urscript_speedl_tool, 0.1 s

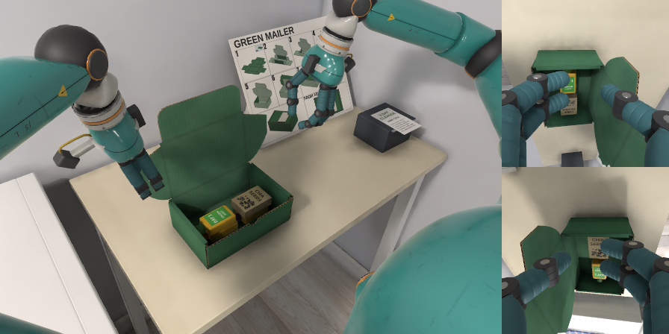R 107 398 649, -29 96 -1, 58 17 -80, 27, tips 0 -22 145, 12 22 146, -12 22 146. L -172 393 449, 9 96 27, -62 -16 77, 29, tips 0 23 145, 12 -23 146, -12 -23 146. Base. Camera 617, 1 64 77, 100 -2 0

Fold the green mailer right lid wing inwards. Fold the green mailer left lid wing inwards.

speedl(in_tool([-0.032, -0.202, 0.015, 0.00, -0.02, -0.12]), a=5) # right
rq_move(196) # right
set_thumb([0.000, -0.017, 0.013]) # right
set_index([0.000, 0.016, 0.011]) # right
set_middle([0.000, 0.013, 0.010]) # right
speedl(in_tool([-0.033, 0.172, 0.020, 0.01, -0.04, 0.08]), a=5) # left
rq_move(197) # left
set_thumb([0.000, 0.000, 0.000]) # left
set_index([0.000, 0.000, 0.000]) # left
set_middle([0.000, 0.000, 0.000]) # left
set_base([0.000, 0.000, 0.00])
